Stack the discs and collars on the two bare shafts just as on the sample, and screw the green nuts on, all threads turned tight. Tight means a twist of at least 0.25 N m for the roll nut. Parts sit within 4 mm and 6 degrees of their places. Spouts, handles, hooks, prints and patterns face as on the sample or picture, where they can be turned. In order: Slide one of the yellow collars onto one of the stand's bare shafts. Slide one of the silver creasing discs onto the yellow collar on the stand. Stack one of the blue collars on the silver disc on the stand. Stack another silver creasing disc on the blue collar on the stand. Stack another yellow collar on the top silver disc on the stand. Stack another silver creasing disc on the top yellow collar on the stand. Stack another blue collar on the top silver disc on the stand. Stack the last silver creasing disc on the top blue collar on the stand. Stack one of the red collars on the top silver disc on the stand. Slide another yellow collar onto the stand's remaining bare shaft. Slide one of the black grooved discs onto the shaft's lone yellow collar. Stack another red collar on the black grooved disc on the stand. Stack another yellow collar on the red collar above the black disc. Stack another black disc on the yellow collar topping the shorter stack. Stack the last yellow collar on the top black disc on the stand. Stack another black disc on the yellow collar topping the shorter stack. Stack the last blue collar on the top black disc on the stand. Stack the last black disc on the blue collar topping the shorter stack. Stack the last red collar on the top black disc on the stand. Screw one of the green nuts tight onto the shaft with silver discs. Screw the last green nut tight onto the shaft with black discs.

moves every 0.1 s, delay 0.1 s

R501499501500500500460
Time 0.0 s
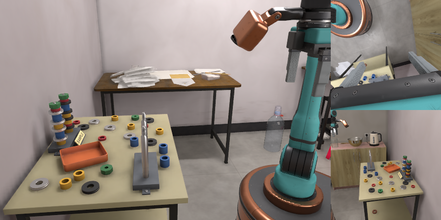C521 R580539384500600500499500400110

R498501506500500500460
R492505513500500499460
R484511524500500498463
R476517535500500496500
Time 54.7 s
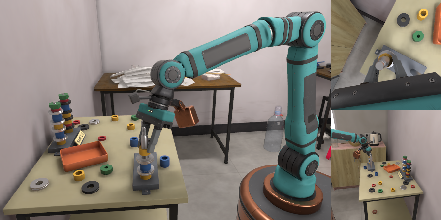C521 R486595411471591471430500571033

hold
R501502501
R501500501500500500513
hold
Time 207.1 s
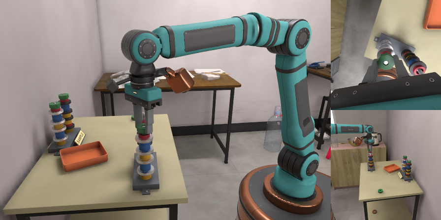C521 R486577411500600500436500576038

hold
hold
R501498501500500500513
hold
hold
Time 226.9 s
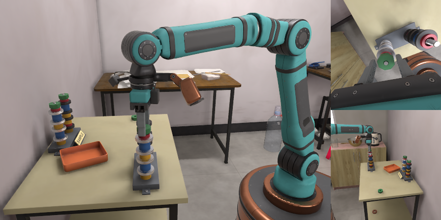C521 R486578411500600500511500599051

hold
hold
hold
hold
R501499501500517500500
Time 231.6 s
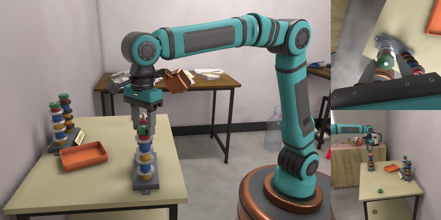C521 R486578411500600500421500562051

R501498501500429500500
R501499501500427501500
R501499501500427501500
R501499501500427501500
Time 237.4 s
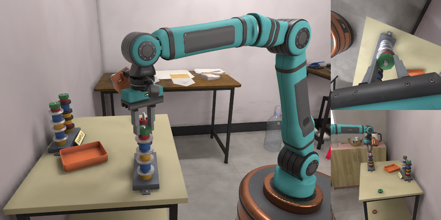C521 R486579411500600499415500447038

R501499500500570500500
R501499500500561500500
R501499500500548500500
R501499500500532500500
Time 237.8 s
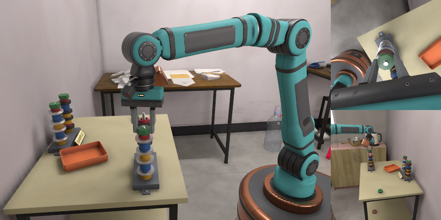C521 R486579411500600500402500518038

hold
R501499501500509500490
R502499502500504500490
R502498502500503500490
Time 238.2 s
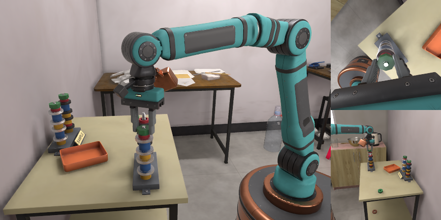C521 R486579411499600500407499536040

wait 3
R502498502500502499513
hold
hold
R501499501500501500500
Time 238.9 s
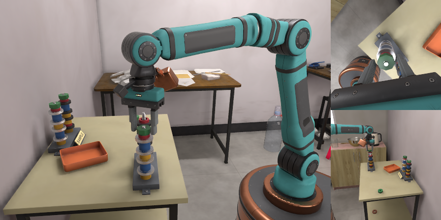C521 R486579411500600500407500537053

hold
hold
hold
R501498501500484500500
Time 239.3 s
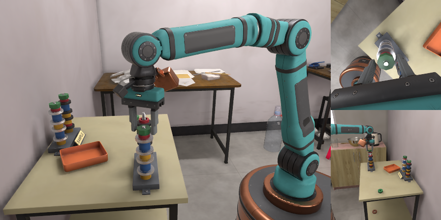C521 R486579411500600500408500538053

R501499501500466500500
R501499501500449500500
R501499501500439500500
R501498501500435500500
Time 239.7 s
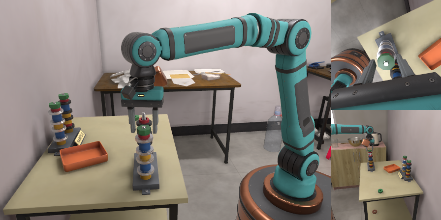C521 R486579411500600500400500501053

R501498501500432501500
R501498501500432501500
R501498501500431501500
R501498501500432500500
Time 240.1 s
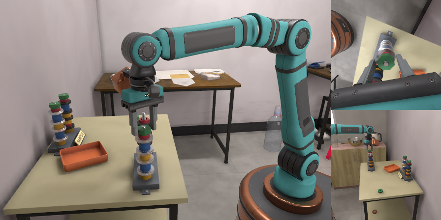C521 R486579411500600500427500431053

R501499501500433500500
R501499501499443500500
R499498501499455500500
R492492501499472500500
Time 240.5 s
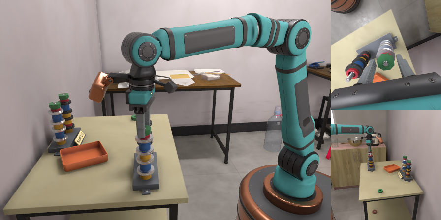C521 R486579411500600500491500400053

R482485501
R468477503
R457471508
R450470519
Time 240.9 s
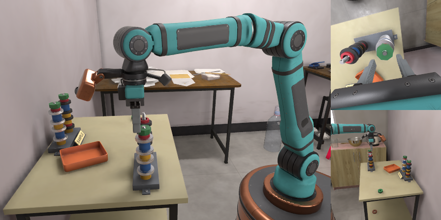C521 R479574411500600500509500400053

R449472531500499500500
R455480544500495500500
R463489554500490501500
R474499561500484501500
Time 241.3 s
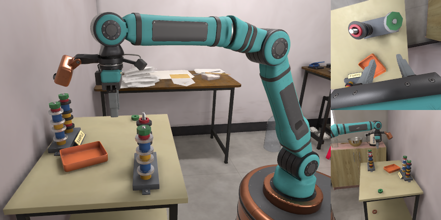C521 R463566421500600500512500401053

R484505565500480501500
R491510566500477500500
R496514566501476500500
R500517565501476500500
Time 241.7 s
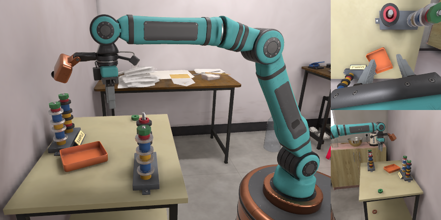C521 R457568442500600499534499406053

R503520564500476500500
R505520564500476501500
R506521565500476501500
R506521565500477500500
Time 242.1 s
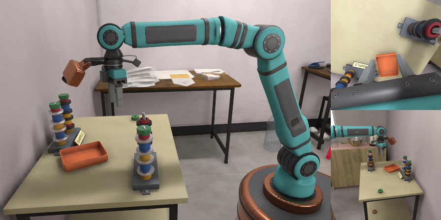C521 R458575463500600500558500419053

R506521564500477500500
R507521564500477500500
R506521563501476500500
R507521563501476500500
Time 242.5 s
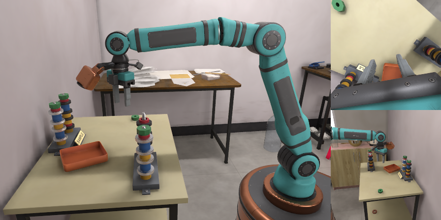C521 R459583483500600499578500437053

R506522563501476500500
R506522563500476500500
R506523563500476500500
R506524563500476500500
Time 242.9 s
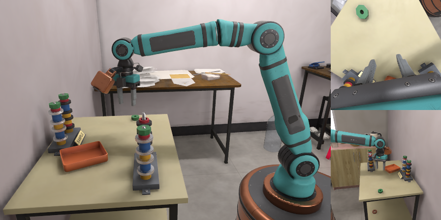C521 R461590504500600500592500461053

R506525562501477500500
R506526559501477500500
R506527556501478500500
R505526548500480500500
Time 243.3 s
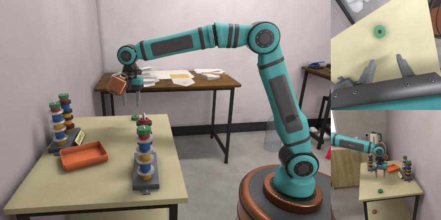C521 R463599524500600500599500486053

R504525539500483500500
R503522527500489500500
R502518517501494500500
R502511508
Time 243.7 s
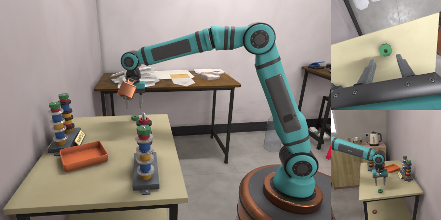C521 R464607537500600499600500505053

hold
hold
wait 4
R500498498
hold
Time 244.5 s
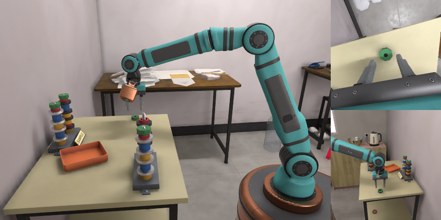C521 R464610538500600500600500506053

hold
hold
hold
R501509500
R501519500
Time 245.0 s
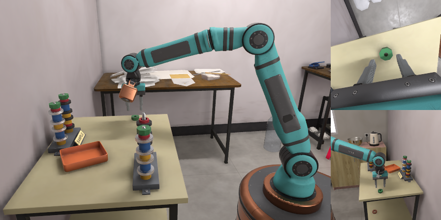C521 R464610538500600500600500506053

R501526500
R501526500
R502520500
R501514500
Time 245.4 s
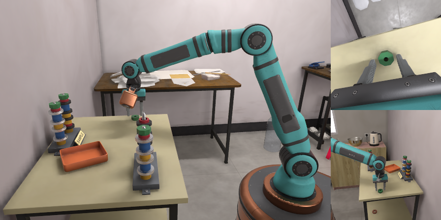C521 R464618538500600500600500506053

R501508499
R501504499
hold
hold
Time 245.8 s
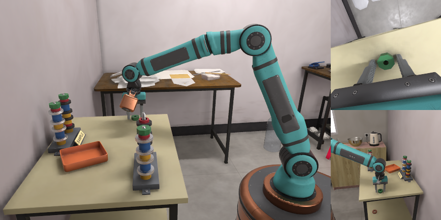C521 R464621538500600500600500506053

R501499499500500500475
hold
hold
hold
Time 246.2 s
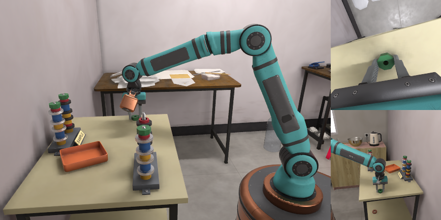C521 R464621538500600500600500506038

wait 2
R501489498500499500500
R502479494500497500500
R504468482500492500500
R507462469500486500500
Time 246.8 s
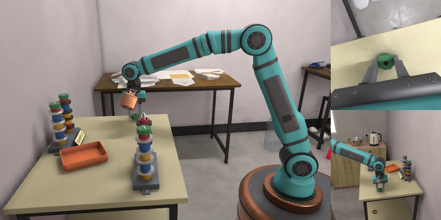C521 R464618537500600500600500507038

R509460457500482500500
R511459450500479500500
R511461447500479500500
R512461446500478500500
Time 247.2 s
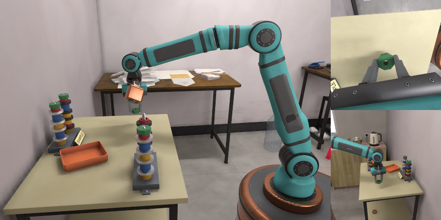C521 R467605524500600500596500527038

R512463445499478500500
R512463445499478500500
R512463445499478500500
R512463445500478500500
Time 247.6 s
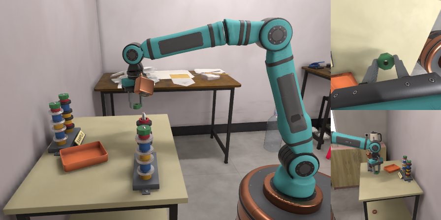C521 R470593506500600500586500550038

R512463445500478500500
R512464445500479500500
R512465445500479500500
R512465444499478500500
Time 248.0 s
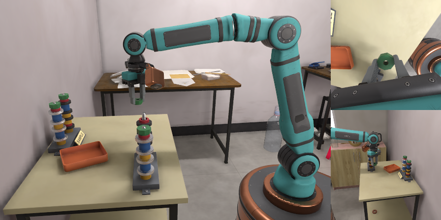C521 R474582488500600500571500570038

R513466443499478500500
R512468443499478500500
R513469443500478500500
R513471442500478500500
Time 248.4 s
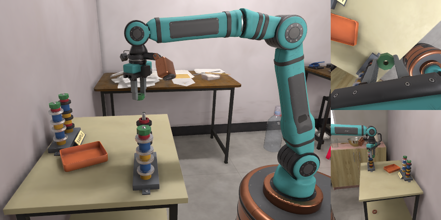C521 R478571469500600500552500586038

R513473442500479500500
R512477444500480500500
R511482450500482500500
R510488457499485500500
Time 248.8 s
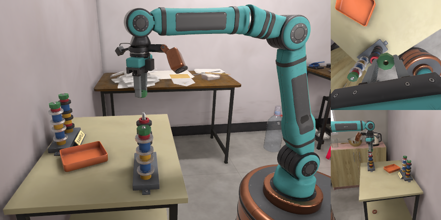C521 R481563450499600500530500595038

R508493467499490499500
R506497476
R504499486500498500500
hold
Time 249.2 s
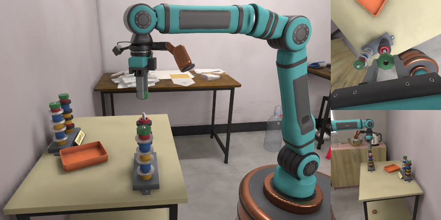C521 R484561439500600500519500598038

hold
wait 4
R501498502
hold
hold
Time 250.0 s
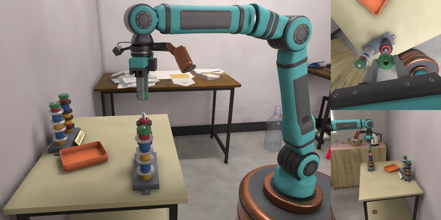C521 R484561438500600500519500598038

R501499502
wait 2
R501507501
R501515500
R501523500
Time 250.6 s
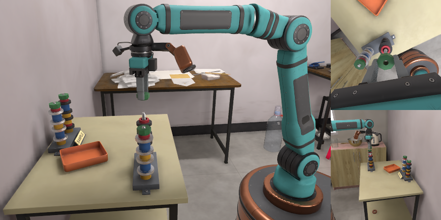C521 R484562439500600500519500598038

R502525501
R501522501
R502518501
R501513501
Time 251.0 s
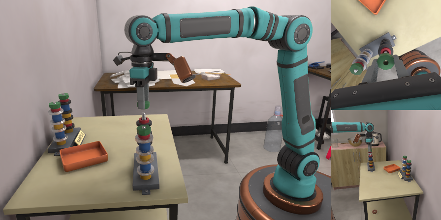C521 R484570439500600500519500598038

R501511501
R501510501
R501510501
R501510501
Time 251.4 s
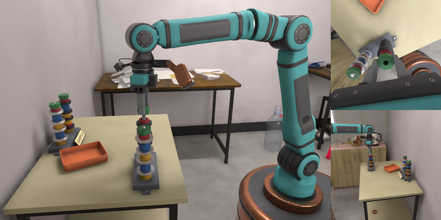C521 R484574439500600500519500598038

R501508501
hold
hold
hold
R501501501500516500500
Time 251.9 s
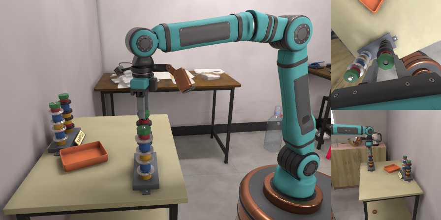C521 R484577438500600500519500598038

R501502501500533500500
R501502501500551500500
R501502501499561500500
R501502501499566500500
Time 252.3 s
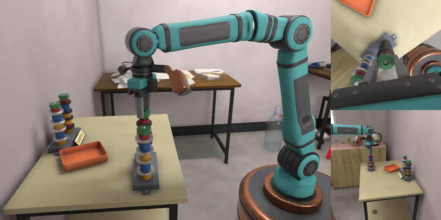C521 R484577438500600500546500589038

R501502501500568500500
R501502501500569500500
R501502501500569500500
R501501501500569500500
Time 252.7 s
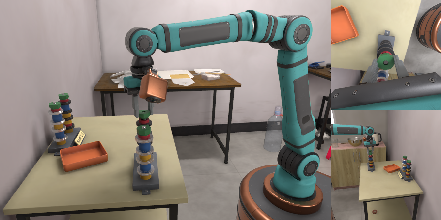C521 R484577438500600500594500534038

R501501501500569501500
R501501501500569501500
R501500501500569501500
R501500501500569500500
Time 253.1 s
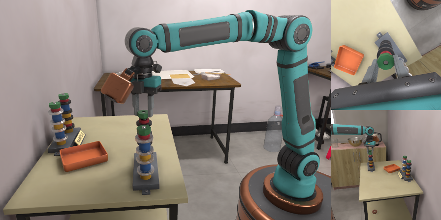C521 R484577438500600500591500458038

R501500501500569500500
R502499501500570500500
R502499501500570500500
R502499501500569500500
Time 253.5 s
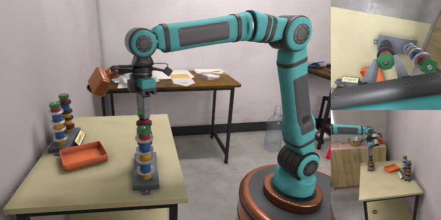C521 R484577438500600500535500406038

R502499501500569500500
R501499501500569500500
R501499501500569500500
R501499501500569500500
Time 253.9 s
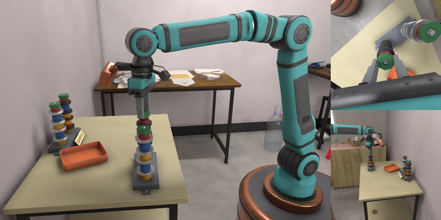C521 R484577438500600500459500409038

R501499501500569500500
R501499501500569500500
R501499501500569500500
R501499501500568500500
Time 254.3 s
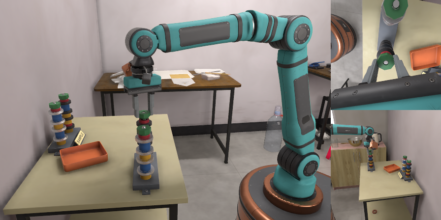C521 R484577438500600500406500465038

R501499501500568500500
R501499501500568500500
R501499501500567500500
R501499501500558500500
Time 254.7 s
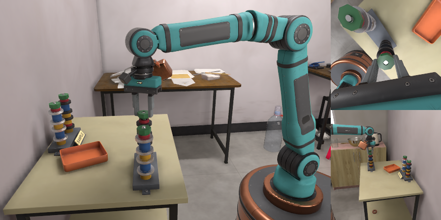C521 R484577438500600500409500540038

R501499501500546500500
R501499501500528500500
R501499501500514500500
hold
